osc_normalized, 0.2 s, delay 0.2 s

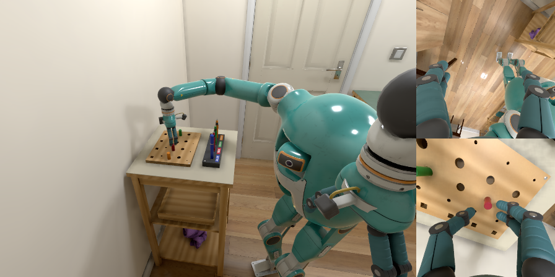R 513 -406 928, 0 0 -100, -10 99 0, 37, tips 0 -28 146, 12 27 147, -12 27 147. L 318 371 1203, 0 0 -100, 0 -100 0, 126, tips 0 75 145, 12 -74 147, -12 -74 147. Base. Camera 562 499 1525, -21 -81 -55, -97 26 -1

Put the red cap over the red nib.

[0.000, 0.000, -0.016, 0.007, -0.001, 0.000, 0.44, 0.000, 0.019, 0.000, 0.000, -0.016, 0.000, 0.000, -0.020, 0.001, 0.000, 0.000, 0.000, 0.000, 0.000, 0.000, -1.00, 0.000, 0.000, 0.000, 0.000, 0.000, 0.000, 0.000, 0.000, 0.000, 0.000, 0.000, 0.000]
